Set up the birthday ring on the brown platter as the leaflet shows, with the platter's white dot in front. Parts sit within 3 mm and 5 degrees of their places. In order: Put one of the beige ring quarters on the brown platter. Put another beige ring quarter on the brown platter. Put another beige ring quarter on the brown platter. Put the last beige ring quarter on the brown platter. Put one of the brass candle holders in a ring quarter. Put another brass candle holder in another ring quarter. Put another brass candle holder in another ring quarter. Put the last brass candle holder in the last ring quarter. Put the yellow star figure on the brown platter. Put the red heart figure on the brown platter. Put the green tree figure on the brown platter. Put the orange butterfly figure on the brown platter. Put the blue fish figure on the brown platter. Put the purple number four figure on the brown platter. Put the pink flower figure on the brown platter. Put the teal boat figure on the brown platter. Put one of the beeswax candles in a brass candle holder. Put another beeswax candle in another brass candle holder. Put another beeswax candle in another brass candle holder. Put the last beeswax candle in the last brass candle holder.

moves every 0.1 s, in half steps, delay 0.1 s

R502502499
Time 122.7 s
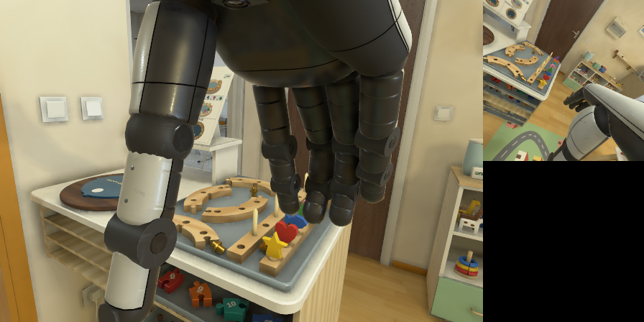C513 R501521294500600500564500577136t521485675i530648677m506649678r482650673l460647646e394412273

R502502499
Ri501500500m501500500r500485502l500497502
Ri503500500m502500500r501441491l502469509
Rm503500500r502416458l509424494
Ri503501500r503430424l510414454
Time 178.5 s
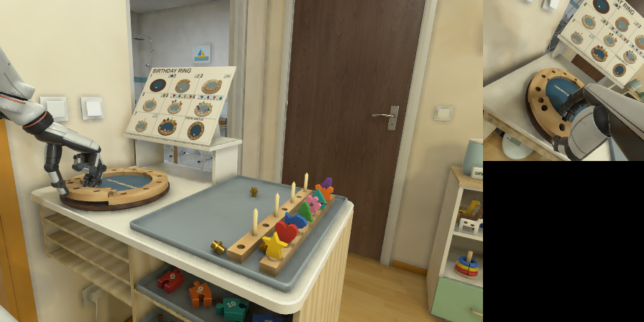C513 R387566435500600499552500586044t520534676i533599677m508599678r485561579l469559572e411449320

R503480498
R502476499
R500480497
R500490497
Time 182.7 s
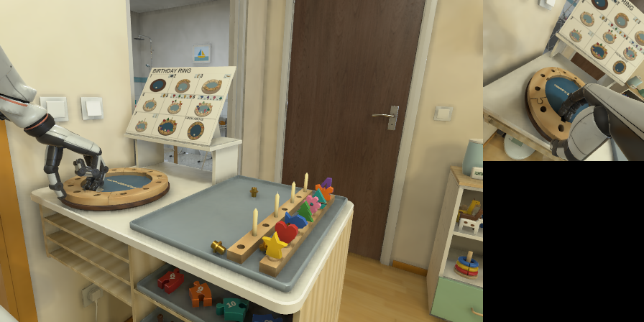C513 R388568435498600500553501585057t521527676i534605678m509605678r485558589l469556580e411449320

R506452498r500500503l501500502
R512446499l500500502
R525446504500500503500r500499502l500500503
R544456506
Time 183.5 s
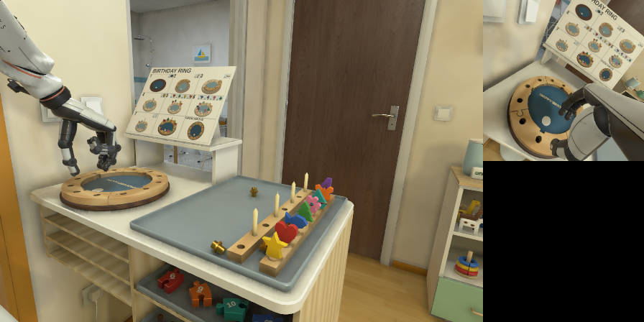C513 R398551437496600501553502585057t521527676i534605678m509605678r486557594l469556584e416447312

R517526500
hold
R503502498
hold
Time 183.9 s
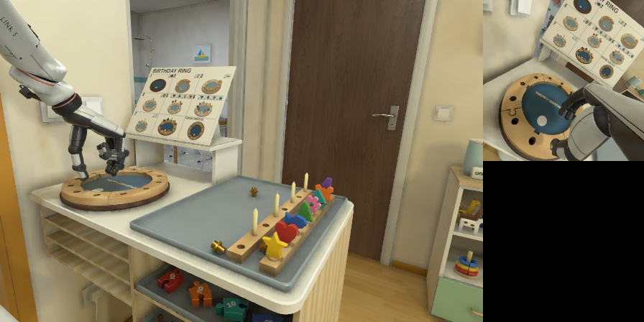C513 R402555437495600501553502585057t521527676i534605678m509605678r486557594l469556584e416447313

hold
Rt500499500i500502501m500499499
Rt500490502i498513503m499486492
Rt500475502i494528502m498469471
Rt500466500i492530500m499460445
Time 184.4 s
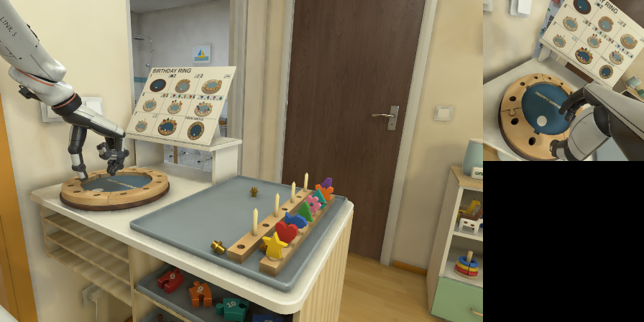C513 R402555438496600501553501585062t521521678i533614680m508596673r486557594l469556584e416447313

Rt500471498i492525497m501473440
Rt500480497i493516496m502491462
Ri496509497m501499485
Rm500500495
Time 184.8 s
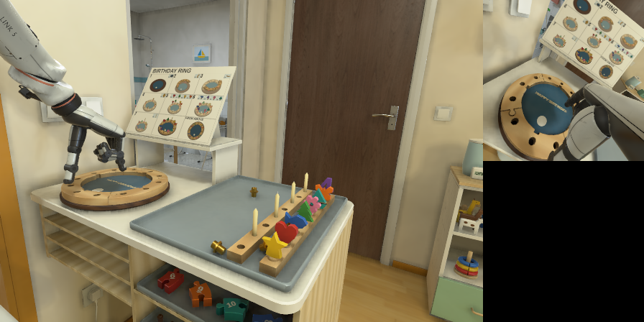C513 R402555438496600501553501585096t521487676i522646677m509562609r486557594l469556584e416447313

hold
hold
hold
R520488500501498502500t500507502i499491502
R542478504t500513502i499485502
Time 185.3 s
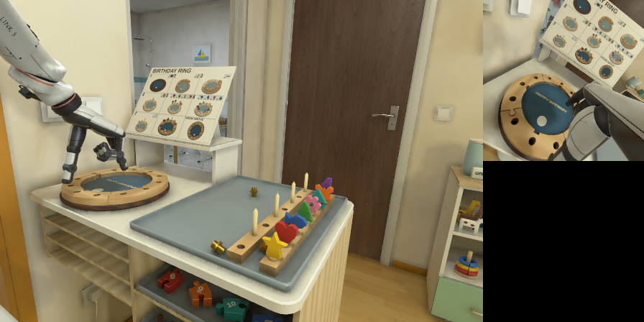C513 R402555438496600501553501585100t521484675i522648676m508562605r486557594l469556584e416447313

R566480509502500503500t500515501i500483501
R578490513502500503500t500511500i500488500
R588496513504500505500t500508499i500489500
R594500514505500504500t500510500i500488500
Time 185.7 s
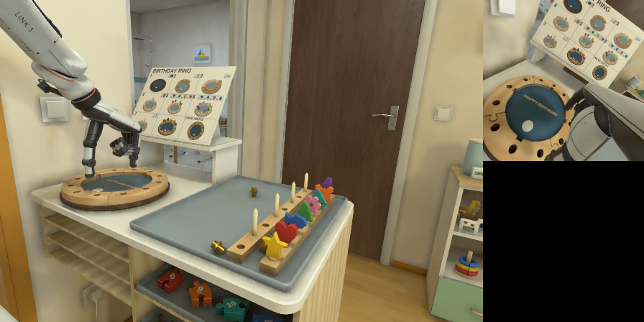C513 R417551440493600502552502585073t521501677i521628678m508562605r486557594l469556584e419447311

R598504513504500502500t500511500i500488500
R595504513504500502500t500512500i500489500
R593506512504500502500t500510500i500488500
R595506513504502502500t500510500i500488500
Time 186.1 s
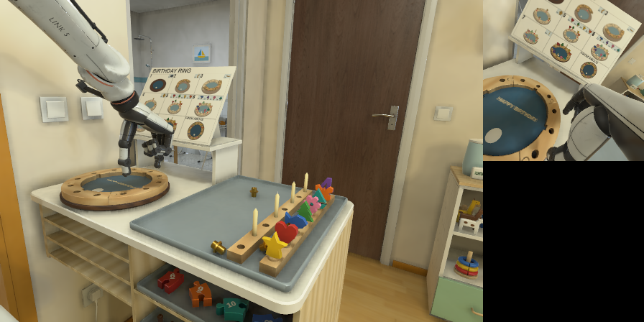C513 R435551443490599505552501586055t521513677i521615678m508562605r486557594l469556584e420447313

R595504513504502502500t500510500i500488500
R595504513502500503500t500510500i500488500
R594506511502500503500t500510500i500487500
R595506513504500502500t500510500i500487500
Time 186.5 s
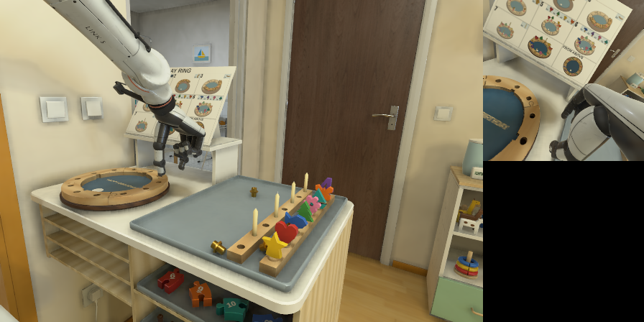C513 R457552447486599506552502586032t521526677i521599678m509562605r486557594l469556584e426449321

R595506513505500504500t500511500i500494500
R594506511505500504500t500511500i500495500
R594506511504500502500t500511500
R594504511504500502500t501508498i502488497m500500499r500500499l501500499
